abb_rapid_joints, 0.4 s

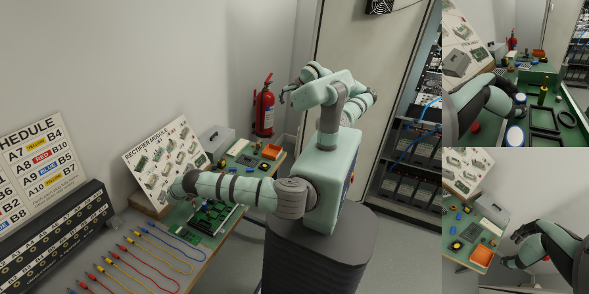R joints 134 134 -99 137 -121 103 -172, 296 -408 371, 0 0 -100, 98 -18 0, 39, tips 13 14 105, 20 64 106, 5 65 105. L joints 88 30 -132 61 11 65 89, 462 55 48, -61 -38 -70, -50 86 -3, 19, tips 13 -24 104, 20 -56 105, 5 -55 105. Torso joints 322. Base. Camera -121 825 995, 46 -69 -57, -85 -53 -4
T_ROB_R: MoveAbsJ [134.1,133.6,-99.4,137.3,-120.9,102.8,-172.1], vmax, fine, tool0;
T_ROB_R: g_MoveTo 38.5;
T_ROB_R: Set_thumb [12.9,13.5,104.9];
T_ROB_R: Set_index [20.0,64.5,105.8];
T_ROB_R: Set_middle [5.4,64.8,105.5];
T_ROB_L: MoveAbsJ [88.0,30.1,-132.4,60.7,10.8,64.8,88.8], vmax, fine, tool0;
T_ROB_L: g_MoveTo 18.6;
T_ROB_L: Set_thumb [13.3,-24.0,104.2];
T_ROB_L: Set_index [20.0,-55.5,105.2];
T_ROB_L: Set_middle [5.0,-55.0,105.1];
Set_torso [321.7];
Set_base [0.0,0.0,0.0];

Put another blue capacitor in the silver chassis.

T_ROB_R: Set_thumb [12.8,13.3,104.8];
T_ROB_R: Set_middle [5.4,64.2,105.4];
T_ROB_L: MoveAbsJ [88.0,30.1,-132.4,60.8,10.8,64.6,88.8], vmax, fine, tool0;
T_ROB_L: g_MoveTo 20.3;
T_ROB_L: Set_thumb [13.3,-22.9,104.4];
T_ROB_L: Set_index [19.8,-56.8,105.3];
T_ROB_L: Set_middle [5.1,-56.0,105.1];
Set_base [0.1,-0.1,0.0];
